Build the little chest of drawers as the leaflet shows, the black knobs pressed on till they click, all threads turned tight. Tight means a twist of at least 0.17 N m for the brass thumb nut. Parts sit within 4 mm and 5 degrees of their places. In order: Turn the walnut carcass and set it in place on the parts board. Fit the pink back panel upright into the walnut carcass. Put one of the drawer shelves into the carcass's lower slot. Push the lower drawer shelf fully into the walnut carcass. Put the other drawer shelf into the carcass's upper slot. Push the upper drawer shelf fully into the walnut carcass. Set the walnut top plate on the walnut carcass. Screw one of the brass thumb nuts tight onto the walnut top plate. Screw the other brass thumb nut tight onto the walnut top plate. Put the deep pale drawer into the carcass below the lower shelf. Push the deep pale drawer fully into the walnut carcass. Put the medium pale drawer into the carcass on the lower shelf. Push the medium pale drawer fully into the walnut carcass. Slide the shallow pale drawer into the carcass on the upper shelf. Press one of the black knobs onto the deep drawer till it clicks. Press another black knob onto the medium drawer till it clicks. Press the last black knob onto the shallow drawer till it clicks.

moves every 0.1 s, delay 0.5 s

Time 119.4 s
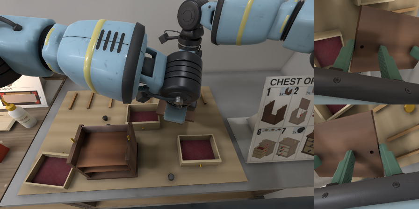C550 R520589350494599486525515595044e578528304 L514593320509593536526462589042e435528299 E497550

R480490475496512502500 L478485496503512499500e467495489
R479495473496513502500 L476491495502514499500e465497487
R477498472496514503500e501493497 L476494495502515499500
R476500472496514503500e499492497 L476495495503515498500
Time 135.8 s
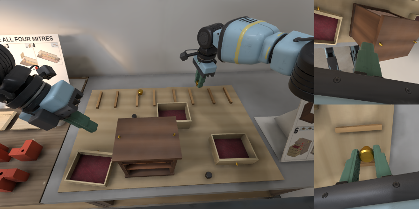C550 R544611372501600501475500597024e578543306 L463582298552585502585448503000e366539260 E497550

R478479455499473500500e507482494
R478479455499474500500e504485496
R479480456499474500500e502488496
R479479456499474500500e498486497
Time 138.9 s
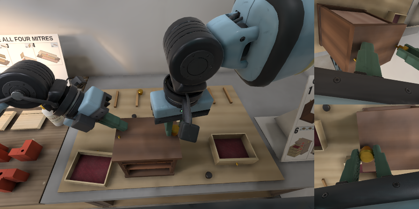C550 R511584297500600499402500478024e588518299 L479587302567574502574433503000e372545269 E497550

R499502500
R499502500
R499502500
hold
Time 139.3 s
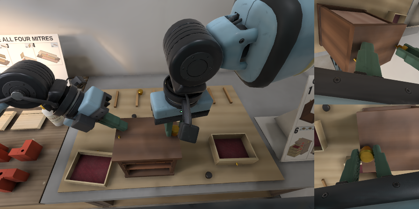C550 R511584297500600499402500478024e588519300 L479587302567574502574433503000e372545269 E497550

R500500500
hold
hold
R499500500
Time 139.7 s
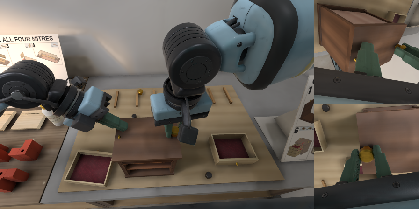C550 R511585297500600499402500478024e588519300 L479587302567574502574433503000e372545269 E497550

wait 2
R499500500500523500500 L499502500
R499500500500546500500e499491497 L499505500
R499500500500554500500 L499507500
R499500500500555499500e497486496 L498509500
R499500500499555499500
R499499500499555500500e497487495
R499499501500555500500
R499499501500555499500e495486495
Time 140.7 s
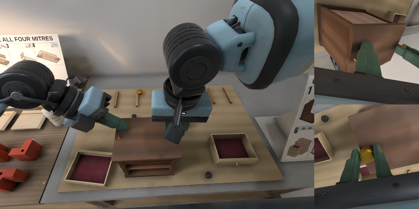C550 R511585297500600499401500512024e587518299 L479587302567574502574432503000e371545269 E497550

R499499501499555499500
R499499500499555500500e495484493
R499499501500555500500
R499499501499555499500e493483492
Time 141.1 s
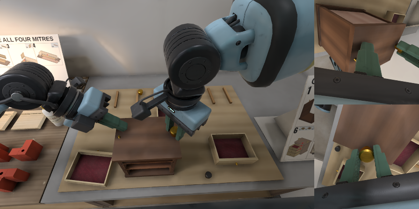C550 R511586297500600499442501581024e586513298 L479587302568573503573432502000e371546269 E497550

R499499501499555499500
R499499500500555500500e493483491
R499499501500555500500
R499499501499555500500e490482489
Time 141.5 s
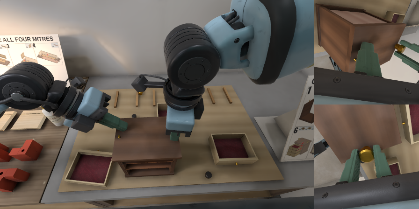C550 R511586297500600499521501598024e584507295 L479587302568573503573432502000e371546269 E497550

R499498500499555500500
R499498500500554499500e487481487
R499498501500552499500
R499499501500551500500
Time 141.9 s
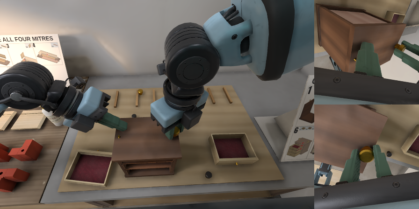C550 R511586297500600499586500550024e581499292 L479587302568573503573432502000e371546269 E497550

R499499501499550500500e493491493
R499499501499550500500
R499499501500537500500
R499498501500516500500
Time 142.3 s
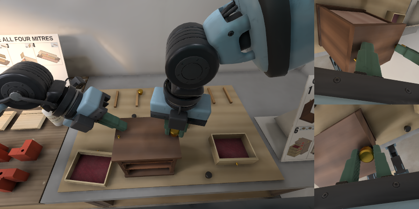C550 R511586297500600499595500470024e577491287 L479587302568573502573432502000e371546269 E497550

R499499501500503500500
R500499501
R500499501500500500511
R499499500500485500500e513515512
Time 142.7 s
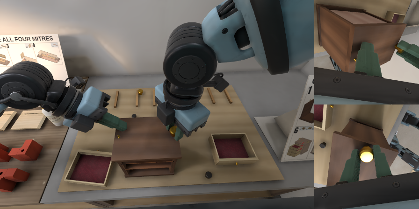C550 R511586297500600499548499412024e572486283 L479587302568573502573432502000e371546269 E497550

R500500500500462500500e531541530
R501502501500448500500e533553535
R501502502500445500500
R500501501501444500500
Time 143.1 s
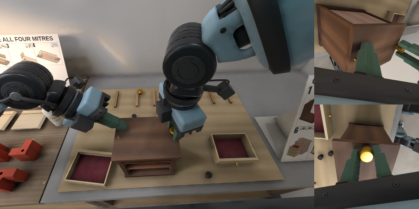C550 R511586297500600499535499406024e571485282 L479587302568573503573432502000e371546269 E497550

R499501500501444500500
R499501500500444500500e505516507
R500501501499444500500
R500500501500444501500e504514505
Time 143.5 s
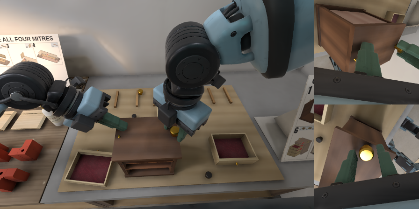C550 R511585297500600499574499433035e581499292 L479587302568573502573432502000e371546269 E497550

R500501501500444501500
R500501500500444500500e502513505
R499501501500444500500
R499500501500444501500e501510503
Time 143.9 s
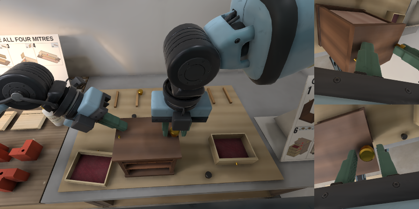C550 R511586297500600499599500511035e585508296 L479587302568573503573431502000e371546269 E497550

R500501501500444501500
R500500501501444500500
R500501501501444500500e500509503
R499501500500444500500
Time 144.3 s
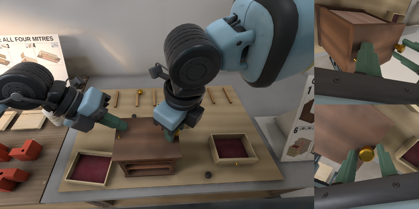C550 R511586297500600499557501582035e587515299 L479587302568573503573432502000e371546269 E497550

R499501500500444501500
R499501501500444501500e501511503
R500500501500444500500
R500500501500444500500e500507502
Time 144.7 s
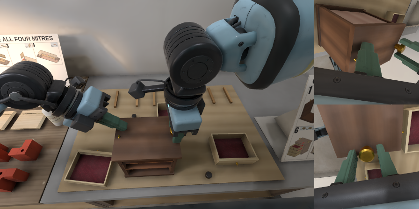C550 R511585297500600499476501597035e588520300 L479587302568573503573432502000e371546269 E497550

R500502500500444501500
R500500501500444501500e501507501
R499500501500444500500
R499501501500444501500
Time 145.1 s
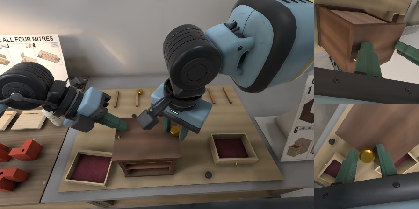C550 R511586297500600499411500546035e588525301 L479588302568573503573432502000e371546269 E497550

R500502500500444501486
R500500501500474500500e501503501
R499501501500521499500
R499500501500550499500e500492499
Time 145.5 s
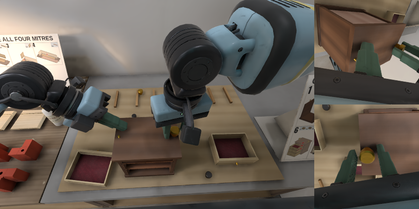C550 R511586297500600499407500464035e588529302 L479588302568573503573432502000e371546269 E497550

R499500501500559500500e500487497
R499500501500560500497
R499500501500560499500
R500500501500560499500e499490499
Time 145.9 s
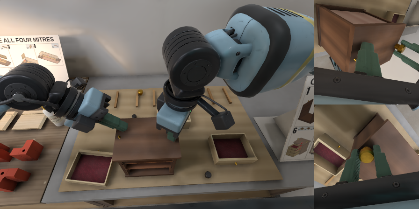C550 R511586297500600499450499414024e588532303 L479588302568573503573432502000e371546269 E497550

R500500501500559499500
R500500501500559499500e500488497
R500500501499559499500
R500500501499560499500e498488497
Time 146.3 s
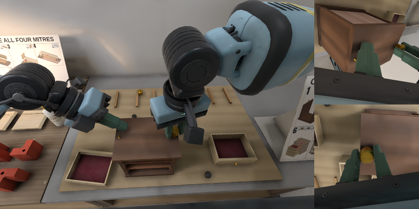C550 R511587297500600499403500477024e588529302 L479588303568573503573432502000e371546269 E497550

R500500501499559499500
R500500501500559499500e498486496
R500500501500560499500
R500500500499560499500e498487496
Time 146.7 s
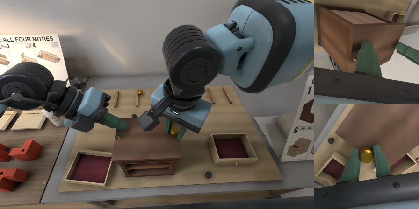C550 R511586297500600499422500562024e588523301 L479587302569573503573431502000e371546269 E497550

R500499500499559499500
R500499500499559499500e497486495
R500499500499560500500
R500499500500559499500e496484494
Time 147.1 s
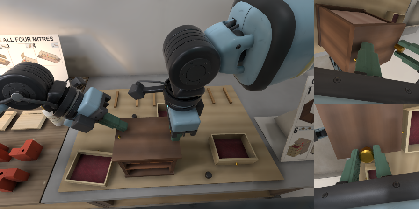C550 R511586297500600499499501600024e587518300 L479587302568573503573431502000e371546269 E497550

R500499500499559499500
R499499500499559500500e495484493
R499499500500559500500
R499499500500559499500e493482492
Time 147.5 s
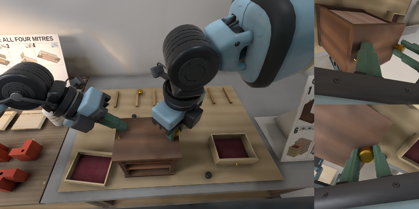C550 R511586297500600499578501563024e586513298 L479587302568573502573431502000e371546269 E497550

R499499500499559499500
R499499500499552500500e493483491
R499499500500541500500
R499499501500534500500
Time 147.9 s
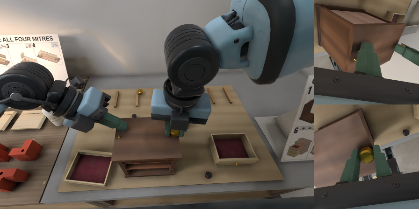C550 R511586297500600499598500478024e584506295 L479587302568573502573432502000e371546269 E497550

R498499500500531500500e487479487
R499499501500520500500e485478485
hold
hold
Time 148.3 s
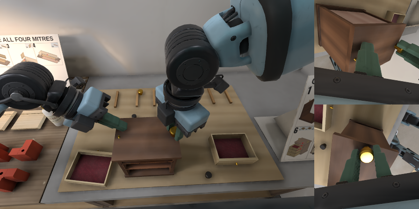C550 R511586297500600499548499412024e581499292 L479587302568573502573432502000e371546269 E497550

R499499501
R499499501500497500511
R499499501500479500500
R499499501500457500500
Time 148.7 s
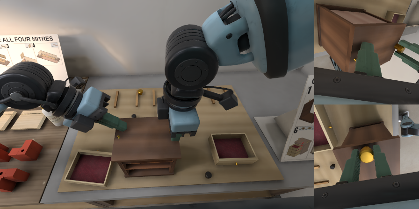C550 R511586297500600499506499400024e576491287 L479587302568573503573432502000e371546269 E497550

R500501500500446500500e516527517
R500501501500444500500
R500501501500445501500
R500501501500445501500
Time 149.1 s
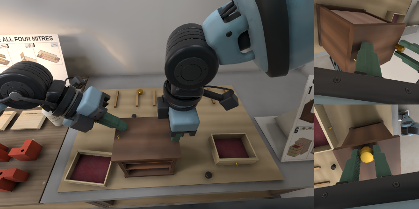C550 R511586297500600499507499400024e576491287 L479587302568573502573432502000e371546269 E497550

R500501501500444500500e505515507
R500501501500444500500
R500501500500444500500e504514506
R500501500500444501500
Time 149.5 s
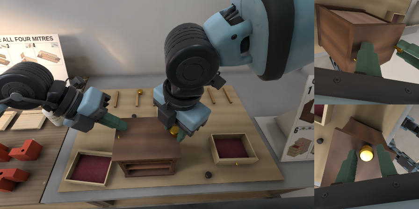C550 R511586297500600499572499431035e582501293 L479587302568573502573432502000e371546269 E497550

R499501501500445501500e503513505
R500501501501444500500
R500500501501444500500e502512504
R500501500500445500500
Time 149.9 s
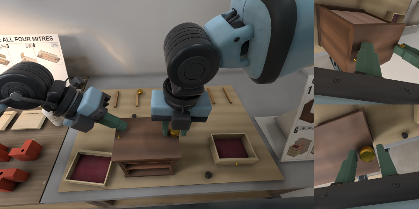C550 R511586297500600499600500508035e585508296 L479587302568573503573432502000e371546269 E497550

R499501501500444500500e502511504
R499500501500444501500
R500500501500445501500e503509502
R500501501500444500500
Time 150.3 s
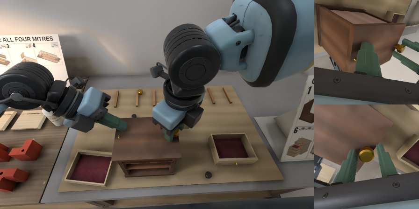C550 R511586297500600499560501580035e587515299 L479587302568573503573432502000e371546269 E497550

R500500501501444500500e499510503
R499500501500444501500
R500501500500444501500e501508502
R500502500500445500500
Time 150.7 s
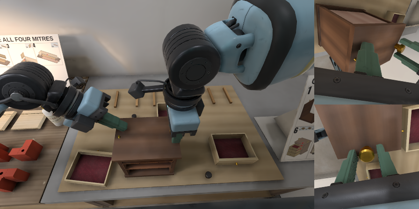C550 R511586297500600499480501598035e588520300 L479587302568573503573432502000e371546269 E497550

R499500501500445500500
R499500501500444501500e499509502
R500501501500444501500
R500501500500444501500e501507501
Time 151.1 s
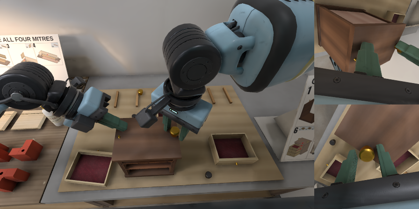C550 R511586297500600499413500550035e588525301 L479588302568573503573432502000e371546269 E497550

R500500501500444501500
R500500501500450500486
R500501501500488500500
R499500501500532500500e499494499
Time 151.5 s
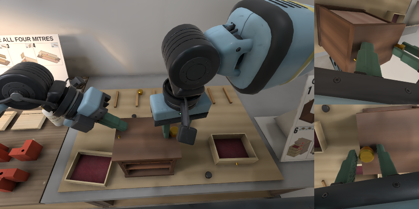C550 R511585297500600499405500468035e588528302 L479587302568573503573431502000e371546269 E497550

R499500501500555499500
R499500501500560499500e499488498
R500500501500559499500
R500500501500559499500
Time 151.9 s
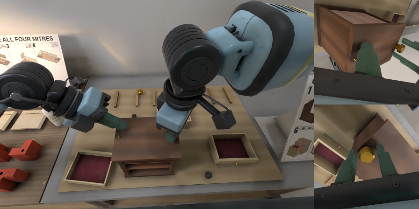C550 R511586297500600499458499409035e588532303 L479587302568573503573432502000e371546269 E497550

R500500501500560499500e500490499
R500500501500559499500
R500500501500559499500e499487497
R500500501499559499500
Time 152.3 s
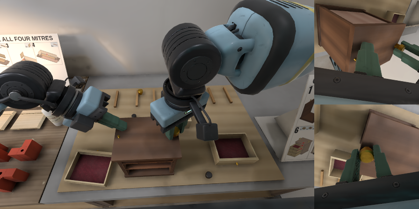C550 R511585297500600499411500454024e588529302 L479587302568573503573432502000e371546269 E497550

R500500501499559499500e498488497
R500500501499559499500
R500500501500560499500e498486496
R501499501499560499500
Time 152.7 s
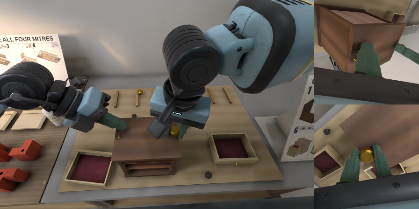C550 R511586297500600499409500541024e588525302 L479587302568573503573432502000e371546269 E497550

R501499501499559499500e498488496
R500499500499559499500
R500499500500559499500e496485495
R500499500500560499500
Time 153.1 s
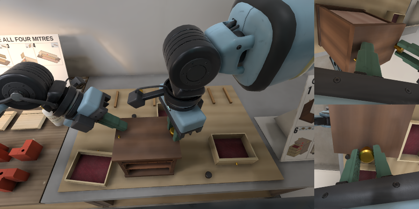C550 R511586297500600499475501597024e588520300 L479587302568573503573431502000e371546269 E497550

R500499500499559499500e496484494
R500499500499559500500
R500499500500559500500e495482492
R499499500500559499500
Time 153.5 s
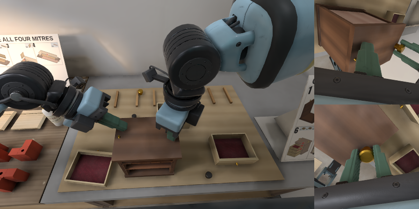C550 R511586297500600499560501580024e587515299 L479587302568573502573431502000e371546269 E497550

R499499500499559499500
R499499500499559500500e493483491
R499499500500560500500
R499498501500557500500
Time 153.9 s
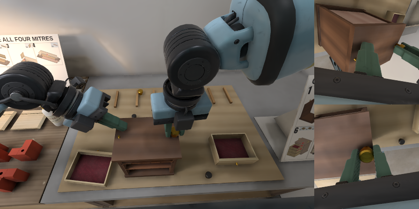C550 R511586297500600499600500503024e585508296 L479587302568573502573432502000e371546269 E497550

R499498501500537500500e493487493
hold
R499499501500502500500
hold
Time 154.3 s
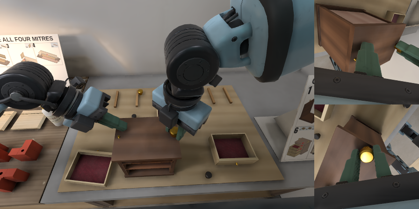C550 R511586297500600499565499424024e582501293 L479587302568573502573432502000e371546269 E497550

R499499501500497500511
R499499501500479500500
R500499501500457500500
R501501501500447500500e508516508
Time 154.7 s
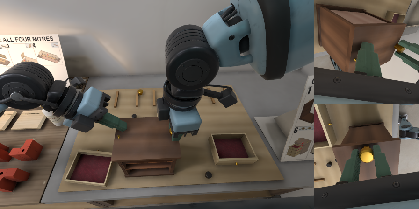C550 R511586297500600499515499401024e579496290 L479587302568573502573432502000e371546269 E497550

R500501501500445500500
R500501500500445500500
R500501501500445500500e506515507
R500501500500444500500
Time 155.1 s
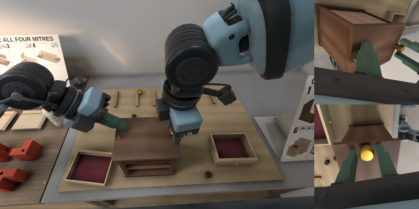C550 R511586297500600499528499404035e580497291 L479587302568573503573432502000e371546269 E497550

R499500501500444501500e505514506
R500501501500445501500
R500501501500445500500
R500501500500445500500e502511504
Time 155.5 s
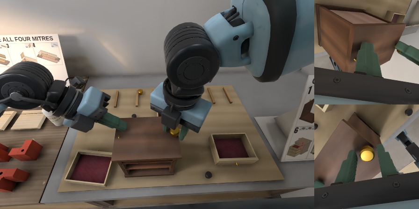C550 R511585297500600499589500455035e584505295 L479587302568573503573432502000e371546269 E497550

R499501501500444501500
R500501500500445500500
R500500501501445500500e502509503
R500500501501444501500
